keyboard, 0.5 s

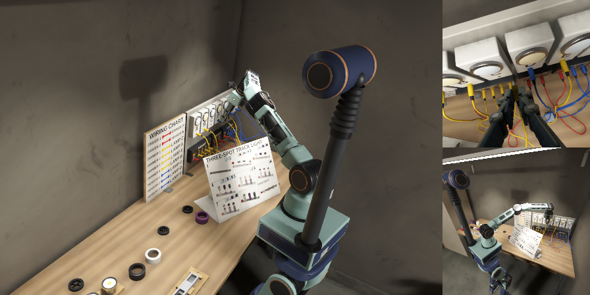R 93 751 1719, -38 90 20, 48 0 88, 10. Base. Camera 1036, 5 48 88, 99 -10 0

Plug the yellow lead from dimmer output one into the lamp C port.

> a30 f25 s16 x10
